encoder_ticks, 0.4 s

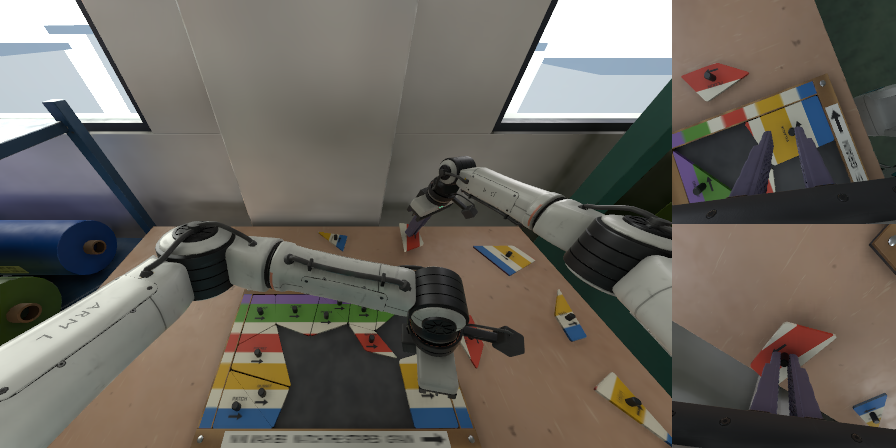R joints 77 25 -83 44 -97 68 -12, 679 -246 60, 23 12 -97, -50 87 -1, 11. L joints 75 -8 -95 94 74 -75 1, 282 -180 67, -4 -23 -97, -98 21 -1, 32. Torso joints 388. Base. Head 0 42. Camera 153 0 564, 74 0 -67, 0 -100 0
2926,2333,1107,2548,948,2822,1911,11,2901,1954,968,3119,2891,1197,2060,32,388,0,0,2048,2049,2526

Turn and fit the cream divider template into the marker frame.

2945,2343,1109,2567,951,2845,1920,0,2960,1950,986,2942,2990,1116,1675,32,388,0,0,2048,2049,2526
